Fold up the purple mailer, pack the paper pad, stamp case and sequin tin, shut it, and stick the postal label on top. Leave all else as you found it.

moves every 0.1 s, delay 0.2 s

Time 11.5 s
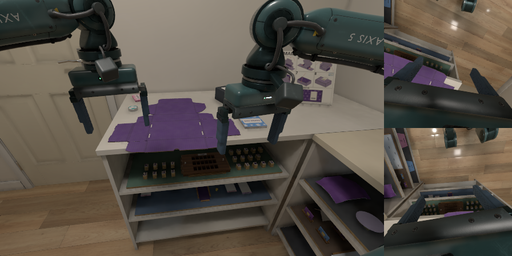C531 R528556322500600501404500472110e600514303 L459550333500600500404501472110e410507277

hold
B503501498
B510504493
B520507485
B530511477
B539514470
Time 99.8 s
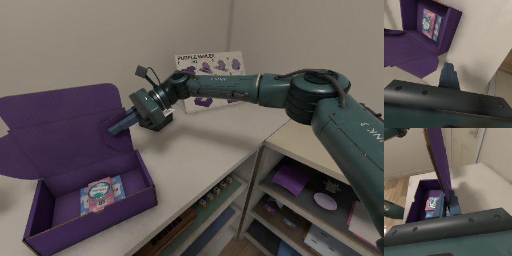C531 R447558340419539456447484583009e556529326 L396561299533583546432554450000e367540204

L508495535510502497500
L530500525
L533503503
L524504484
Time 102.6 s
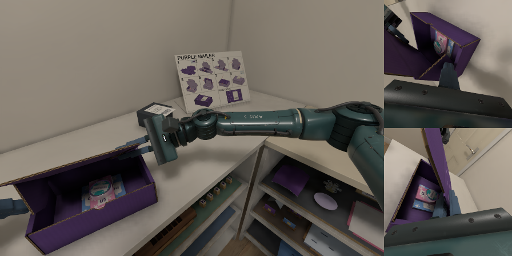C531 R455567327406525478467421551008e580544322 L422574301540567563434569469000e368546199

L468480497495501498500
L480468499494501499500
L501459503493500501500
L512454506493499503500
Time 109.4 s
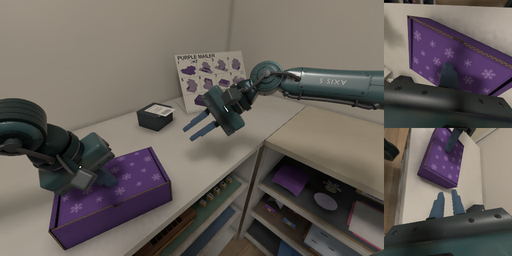C531 R496561341423564499440429535018e604525304 L453580319524590536425540447000e385508254

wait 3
R499500501
hold
R499501500
hold
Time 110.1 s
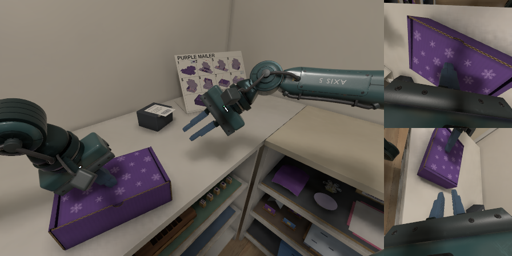C531 R496561340423564499440428535018e604525304 L453580319524590535425540447000e385508254

hold
R498501522503502500518 L497487501498496499500
R497502543506505501500 L493475501497491497500
R496503551507506501500e484499513 L491477503496487495500
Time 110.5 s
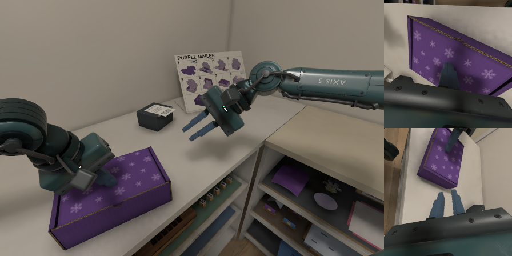C531 R496561341423564499440428535019e604525305 L453579319523591535425540447000e385508254

R496503551508507501500e483499513 L490488502495485493500
R496503551508507502500e483502513 L489496502494484493500
R496503552508507502500e481504514 L488498503494484493500
R496502552508507502500 L489498503494483493500
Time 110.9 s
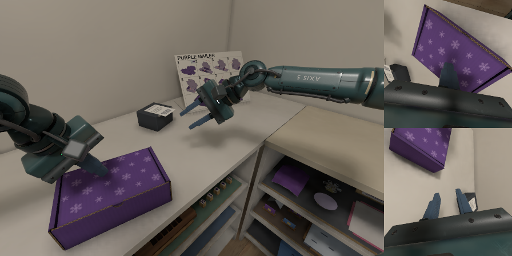C531 R494562360423563511443424533036e598525310 L450572320524591534438541433000e383507250

R496502551508507501500 L489499502494483494500e498498495
R496503550507507501500 L489499502494484494500e499498496
R495504550507507502500 L489499502495484494500e497500495
R492508549507507502500 L488499502495484493500e497502495
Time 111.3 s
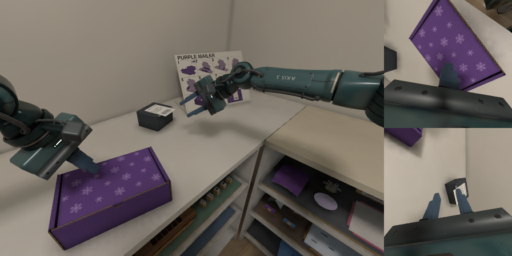C531 R492564385423558527448419529036e589527316 L444571321525592531464539415000e382507248

R487513544506506501500 L489499502494484493500
R478521535504503501500 L489499502494484493500
R473527525 L488499502494483494500
R482520512501501500500 L488499502494484494500
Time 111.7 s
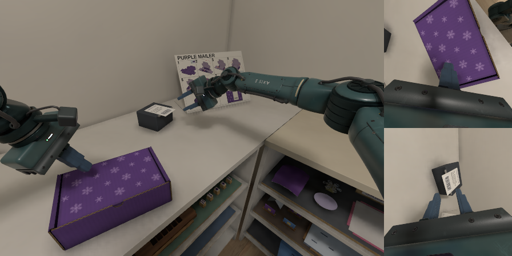C531 R488567403425554538452416526036e576533323 L440570322527592530487534407000e381508246

L489498502494484494500
R500499500 L490499502495484494500e495507497
L489499502495483493500e494509497
L488499502494483493500e495506496
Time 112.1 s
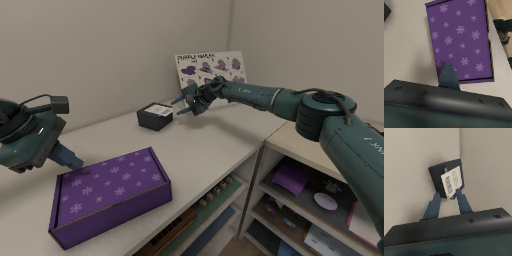C531 R481575410425553539453415525036e565540326 L435570323529592528514525404000e380509244

L490499502494485494500
L494500501497491497500
L497500501499497499500
hold
